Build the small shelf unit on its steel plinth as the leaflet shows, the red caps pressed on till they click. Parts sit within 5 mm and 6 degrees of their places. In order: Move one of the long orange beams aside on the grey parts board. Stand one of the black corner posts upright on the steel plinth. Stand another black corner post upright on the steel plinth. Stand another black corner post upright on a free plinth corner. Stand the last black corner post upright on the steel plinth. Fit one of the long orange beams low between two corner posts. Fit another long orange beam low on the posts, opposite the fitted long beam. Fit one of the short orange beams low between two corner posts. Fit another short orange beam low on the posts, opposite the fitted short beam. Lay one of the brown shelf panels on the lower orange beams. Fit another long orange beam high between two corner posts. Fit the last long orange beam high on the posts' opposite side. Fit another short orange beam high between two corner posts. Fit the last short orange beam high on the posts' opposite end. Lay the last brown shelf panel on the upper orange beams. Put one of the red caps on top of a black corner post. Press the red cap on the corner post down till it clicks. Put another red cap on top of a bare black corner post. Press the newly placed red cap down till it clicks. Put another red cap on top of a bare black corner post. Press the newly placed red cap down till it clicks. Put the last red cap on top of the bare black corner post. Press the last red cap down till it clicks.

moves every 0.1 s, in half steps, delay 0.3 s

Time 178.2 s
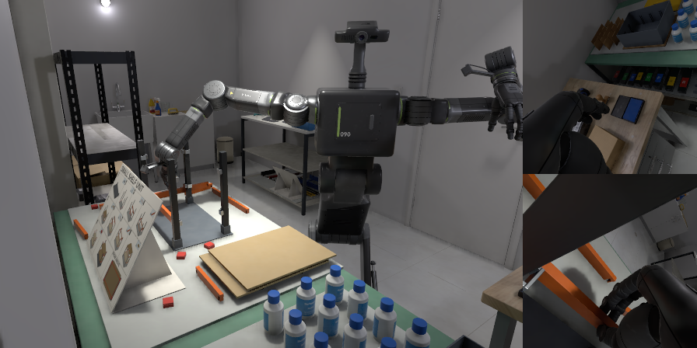C518 R408628606527594519446499584006t514534624i523554625m506555625r491540561l481536557e458530609 L677546501500600500510500599096t515512623i521394624m504394625r487393622l472396602e729538571

R498440532544478480500
R500426531539472476500
R503418524536468474500
R504410514529466471500
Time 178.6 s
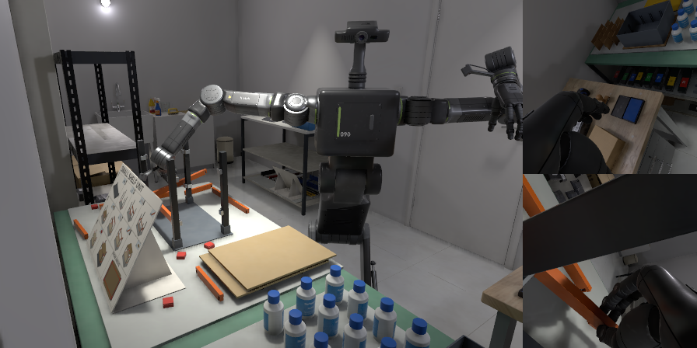C518 R407623611532585542441483579006t514534624i523554625m506555625r491540561l481536557e457533603 L677546501500600500510500599096t515512623i521394624m504394625r487393622l472396602e729538571

R505406504525464468500
R506404494522464466500
R507406484517464466500
R510406473511464463500e526450536
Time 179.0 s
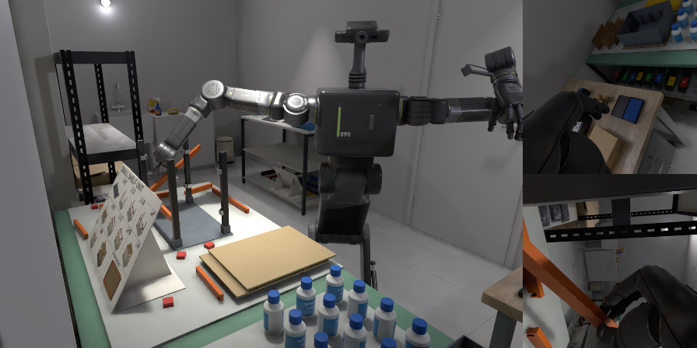C518 R407607618533565569423476560006t514534624i523554625m506555625r491540561l481536557e458528606 L677546501500600500510500599096t515512623i521394624m504394625r487393622l472396602e729538571

R513408464508464463500
R515414451502464461500
R519422442498464462500
R522434431492464460500
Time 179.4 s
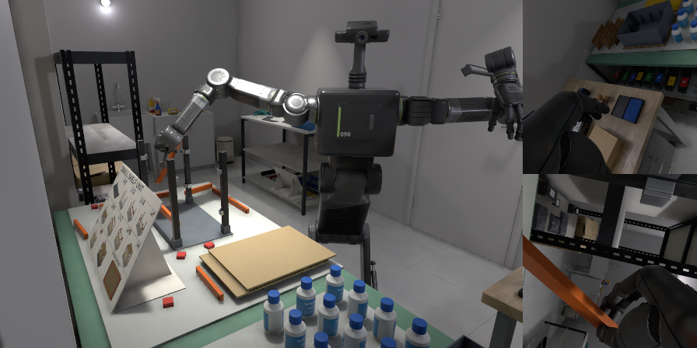C518 R408586617525546585406493532006t514534624i523554625m506555625r491540561l481536557e463517612 L677546501500600500510500600096t515512623i521394624m504394625r487393622l472396602e729538571

R527446425487464463500
R532466418481464465500
R536482413474466469500
R541506412467468473500
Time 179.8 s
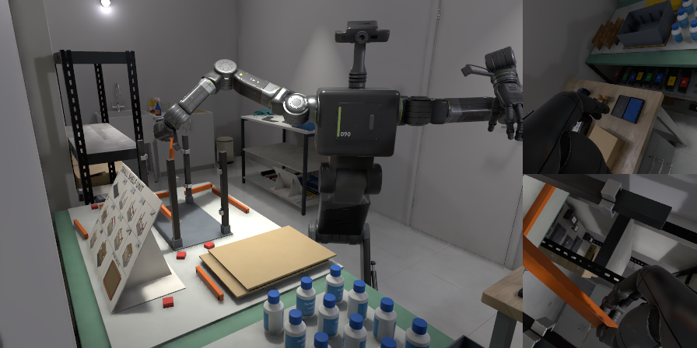C518 R411570606514541590402519507006t514534624i523554625m506555625r491540561l481536557e468509618 L677546501500600500510500600096t515512623i521394624m504394625r487393622l472396602e729538571

R546526414460472480500
R549548422455476487500
R549564431450482495500
R548576443448488503500
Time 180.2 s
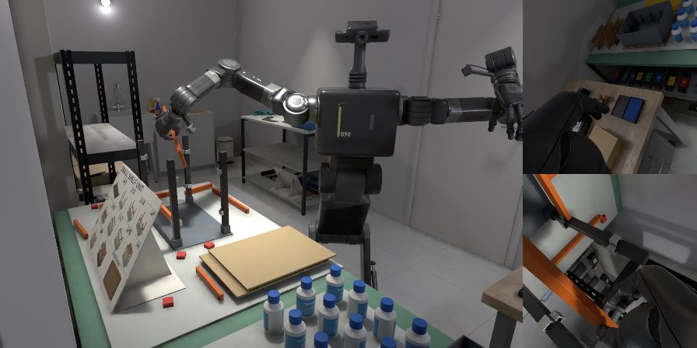C518 R417566589502554584410538478006t514534624i523554625m506555625r491540561l481536557e470508621 L677546501500600500510500599096t515512623i521394624m504394625r487393622l472396602e729538571

R547580453448494506500
R544578464450498509500e522530548
R537568476454502509500
R527552484463504508500
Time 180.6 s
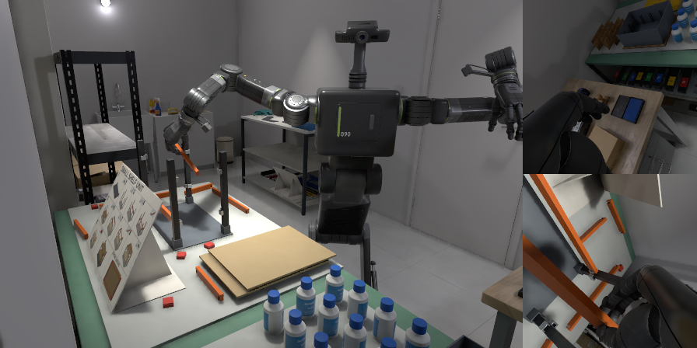C518 R426579574494578562417531454006t514534624i523554625m506555625r491540561l481536557e472513628 L677546501500600500510500599096t515512623i521394624m504394625r487393622l472396602e729538571

R522540489472504508500
R514528492480504505500
R512526493486502504500
R520546490492502502500
